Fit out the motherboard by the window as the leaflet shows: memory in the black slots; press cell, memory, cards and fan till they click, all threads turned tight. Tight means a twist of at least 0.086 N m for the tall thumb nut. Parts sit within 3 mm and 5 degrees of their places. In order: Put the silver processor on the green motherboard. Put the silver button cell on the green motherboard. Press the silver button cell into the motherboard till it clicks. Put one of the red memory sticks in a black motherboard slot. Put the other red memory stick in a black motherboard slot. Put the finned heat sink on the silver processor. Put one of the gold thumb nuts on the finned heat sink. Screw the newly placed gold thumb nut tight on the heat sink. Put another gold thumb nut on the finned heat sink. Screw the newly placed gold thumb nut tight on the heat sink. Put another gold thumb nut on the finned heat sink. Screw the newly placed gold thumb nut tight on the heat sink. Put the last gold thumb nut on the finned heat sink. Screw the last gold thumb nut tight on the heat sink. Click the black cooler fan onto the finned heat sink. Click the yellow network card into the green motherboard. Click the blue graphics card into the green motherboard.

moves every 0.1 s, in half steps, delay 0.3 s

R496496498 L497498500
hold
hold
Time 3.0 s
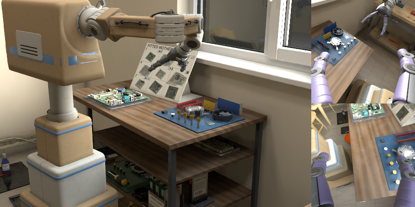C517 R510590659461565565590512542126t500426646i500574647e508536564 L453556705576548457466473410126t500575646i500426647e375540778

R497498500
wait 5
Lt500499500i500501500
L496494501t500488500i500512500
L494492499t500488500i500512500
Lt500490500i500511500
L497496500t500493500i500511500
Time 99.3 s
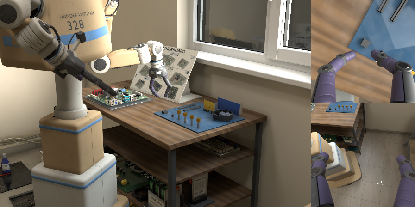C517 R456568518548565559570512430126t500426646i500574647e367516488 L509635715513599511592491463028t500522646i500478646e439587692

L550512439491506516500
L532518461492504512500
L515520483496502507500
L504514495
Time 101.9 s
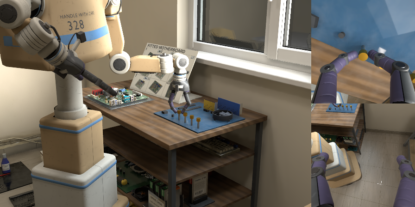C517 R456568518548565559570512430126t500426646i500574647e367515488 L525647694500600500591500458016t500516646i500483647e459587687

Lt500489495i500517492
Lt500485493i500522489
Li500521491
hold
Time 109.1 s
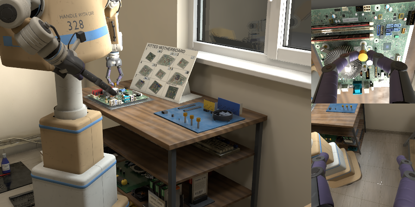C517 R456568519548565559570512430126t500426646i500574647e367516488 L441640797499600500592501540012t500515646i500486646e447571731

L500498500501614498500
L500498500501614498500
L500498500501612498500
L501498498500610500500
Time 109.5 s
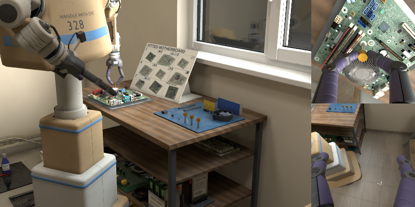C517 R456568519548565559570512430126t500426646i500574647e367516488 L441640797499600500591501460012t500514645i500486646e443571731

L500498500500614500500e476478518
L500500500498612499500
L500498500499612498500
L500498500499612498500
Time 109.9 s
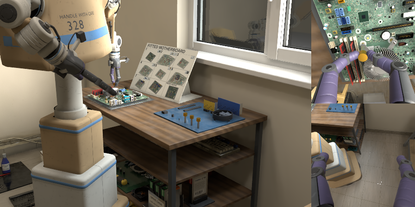C517 R456568519548565559570512430126t500426646i500574647e367516488 L442640797499600501542501409012t500514645i500486646e441570732

L500498500498612499500
L500498500500612500500
L498498499500612500500
L498498499498610499500
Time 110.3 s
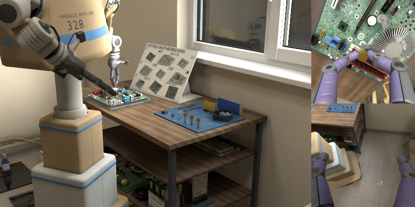C517 R456568518548565559570512430126t500426646i500574647e367516488 L442640797500600500461500408012t500514645i500486646e436565737

L500498500498610499500
L500498500500612500500
L500498500500614500500
L498498499500614500500e502480515
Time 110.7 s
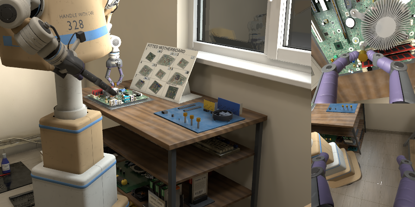C517 R456568519548565559570512430126t500426646i500574647e367516488 L441640797500600500403500475012t500514645i500486646e432556743

L500498500500614500500
L500498500500604500500
L500498500500586500500
L500498500500554500500
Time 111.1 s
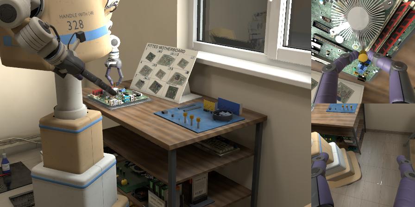C517 R456568519548565559570512430126t500426646i500574647e367516488 L441640797500600501411500546012t500514645i500486646e432553745

hold
hold
hold
L501498498500496500500t500493497i500510496e501506498
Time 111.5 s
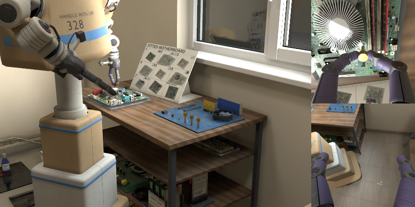C517 R456568519548565559570512430126t500426646i500574647e367516488 L441640797500600500446500584012t500514645i500486646e433550747

L501498498500490500500t500501500i500501500e501506498
L501500498500466500500t500502500i500498500e499508496
L500500500500438500500t500503500i500496500
L502498501500412500500
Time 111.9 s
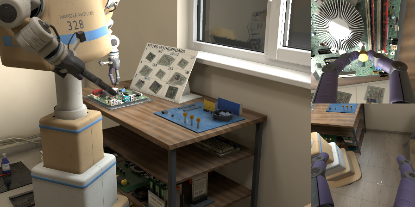C517 R456568519548565559570512430126t500426646i500574647e367516488 L441640797500600500443500582013t500516646i500486646e433550747

L502498501500396500500e497520487
L502498499500390500500t500501500i500498500
L501498498500388500500t500502500
L500498500500388500500
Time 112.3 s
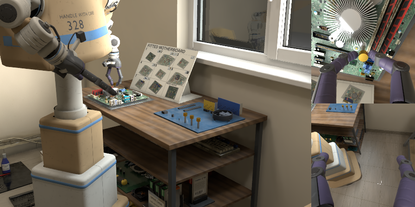C517 R456568519548565559570512430126t500426646i500574647e367516488 L441640797500600500412500547019t500518646i500482646e433551746

L499498502500388500500e505526483
L499498502500386500500
L502498501500388500500
L502498501500388500500i500499500
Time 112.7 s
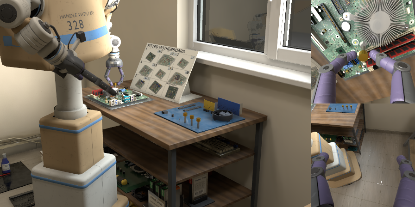C517 R456568519548565559570512430126t500426646i500574647e367516488 L441640797500600500409500458023t500520646i500481646e433558742

L500500500500388500500
L499500502500386500500
L499498502502388501500
L498498499502388501500
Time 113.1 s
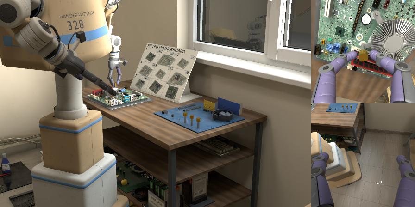C517 R456568519548565559570512430126t500426646i500574647e367516488 L441640797500600500459500409023t500520646i500481646e434562739

L498498499499388502500
L500498500499386502500
L499498502500386500500
L500500500502390501500
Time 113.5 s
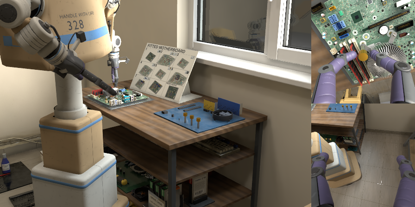C517 R456568519548565559570512430126t500426646i500574647e367516488 L441640797501600500548499413024t500520646i500480646e440569733

L498498499499388502500
L498498499499388502500
L500498500501390502500
L500498500501390502500
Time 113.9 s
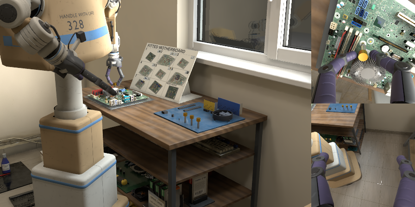C517 R456568519548565559570512430126t500426646i500574647e367516488 L441640797501600500597499478024t500520646i500480646e444572731

L500498500499390502500
L500498500500388500500e510496507
L500498500500390500500
L498498499499400502500
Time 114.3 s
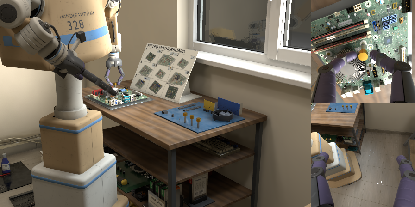C517 R456568518548565559570512430126t500426646i500574647e367516488 L441640797500600500583500555024t500520646i500480646e447572731

L500498500498414501500
L500498500500448500500
L500498500500482500500
hold
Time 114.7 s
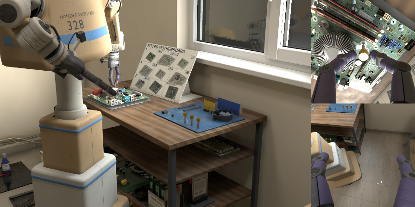C517 R456568519548565559570512430126t500426646i500574647e367516488 L441640797500600500524500597024t500520646i500480646e450570733

L498498499
Lt500496500i500504500
hold
Lt500496500
Lt500496500i500504500
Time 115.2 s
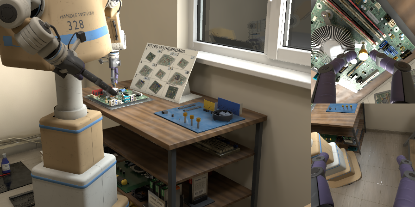C517 R456568519548565559570512430126t500426646i500574647e367516488 L441640797500600500516500599024t500520646i500480646e450570733

L500498500t500501500i500504501
hold
Lt500496499i500503499
Lt500489497i500511495
Lt500484494i500519490
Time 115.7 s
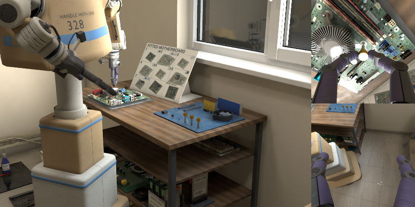C517 R456568518548565559570512430126t500426646i500574647e367516488 L441640797500600500516500599014t500517646i500486647e450570733

Lt500485494i500521490
L498498499500504500500t500484493i500521490
L498498499500528500500
L500498500500558500500
L500498500500586500500
L498498499500604500500
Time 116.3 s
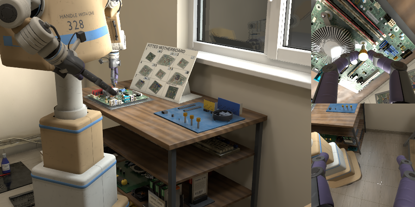C517 R456568519548565559570512430126t500426646i500574647e367516488 L441640797500600500524500597012t500515646i500487646e450570733

L498498499500612500500
L498498499500612500500
L500498500501612498500
L500498500501614498500
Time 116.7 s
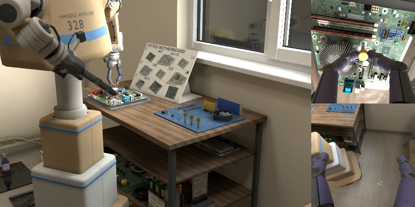C517 R456568519548565559570512430126t500426646i500574647e367516488 L441640797500600500582500558011t500514646i500486646e447571731

L500498500501614498500
L499498502500614500500e477494506
L499498502500612500500
L500498500501614498500
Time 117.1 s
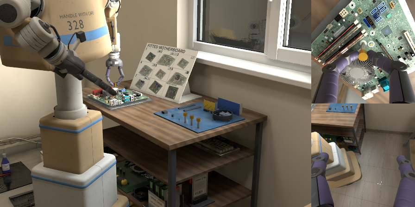C517 R456568519548565559570512430126t500426646i500574647e367516488 L441640797500600500598500479011t500514646i500486646e444572730

L500498500501614498500
L499498502501614498500
L500498500498610499500e476472525
L500498500498612499500
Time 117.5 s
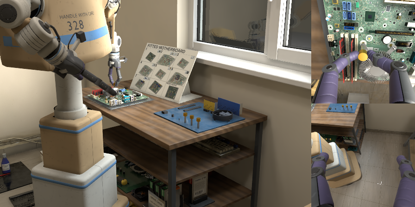C517 R456568519548565559570512430126t500426646i500574647e367516488 L441640797499600501550501414011t500514646i500486646e440570732

L500498500498612499500
L502498501498612499500
L502498501500616500500
L500496500501612498500
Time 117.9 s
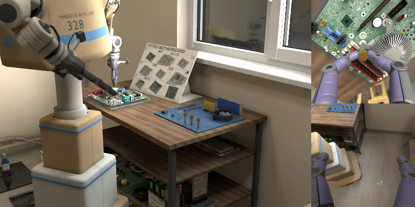C517 R456568519548565559570512430126t500426646i500574647e367516488 L441640797499600500482500402011t500514646i500486646e436566736

L500498500499610498500
L501498498498612499500
L502496499500614500500
L501498498500612500500
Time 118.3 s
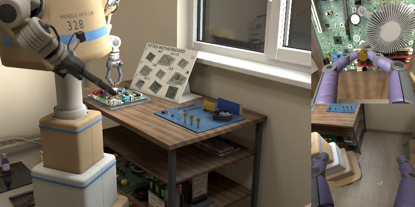C517 R456568519548565559570512430126t500426646i500574647e367516488 L441640797500600501415500447011t500514646i500486646e433559741

L501498498500614500500
L501498498500612500500e504486509
L501498498499602502500
L501498498499586502500
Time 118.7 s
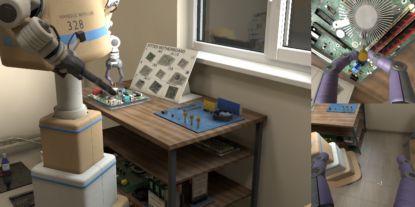C517 R456568519548565559570512430126t500426646i500574647e367516488 L441640797500600500407500537011t500514646i500486646e433552746

L501498498500554500500
hold
L501498498500502500500
hold
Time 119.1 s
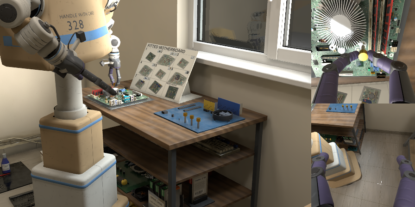C517 R456568519548565559570512430126t500426646i500574647e367516488 L441640797500600500444500583011t500514646i500486646e434550747

hold
L501498498500496500500t500488495i500516493
L501498498500488500500t500496498i500506498
L501498498500464500500t500501500i500499500
L501498498500438500500t500503500i500497500
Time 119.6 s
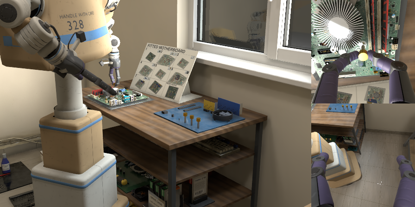C517 R456568519548565559570512430126t500426646i500574647e367516488 L441640797500600500446500584011t500514646i500486646e434550747

L500498500500414500500t500503500i500496500
L498498499500394500500e494520486
L500498500500386500500t500501500
L500498500500388500500t500501500i500498500
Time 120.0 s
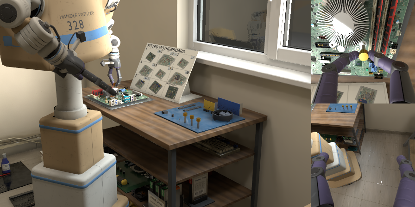C517 R456568519548565559570512430126t500426646i500574647e367516488 L441640797500600500422500563017t500518646i500484646e433551747

L500498500500388500500t500501500
L500498500500388500500t500501500e501530482
L500498500500386500500
L498498499500388500500i500499500
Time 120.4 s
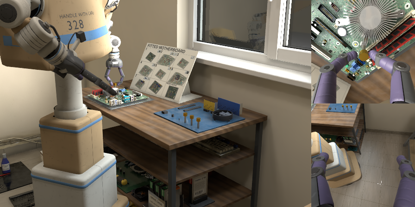C517 R456568519548565559570512430126t500426646i500574647e367516488 L441640797500600500401500487021t500519646i500481646e433555743

L499498502500388500500
L500500500500388500500
L500500500499388502500
L500498500501390502500
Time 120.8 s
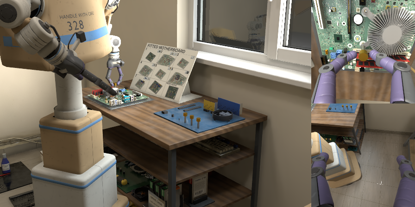C517 R456568519548565559570512430126t500426646i500574647e367516488 L441640797500600500435500424023t500520646i500481646e433560740

L498498499502388501500
L498498499500390500500
L500498500500390500500
L500498500499390502500
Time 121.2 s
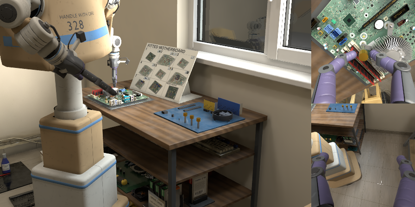C517 R456568519548565559570512430126t500426646i500574647e367516488 L441640797500600500522500402024t500520646i500480646e438568734

L500498500499388502500
L500498500501390502500
L500500500501390502500
L500500500500388500500
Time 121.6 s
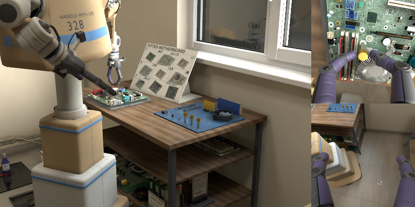C517 R456568519548565559570512430126t500426646i500574647e367516488 L441640797501600499586499449024t500520646i500480646e443571731

L499498502500390500500
L498498499499388502500
L500498500499386502500
L500496500499390502500
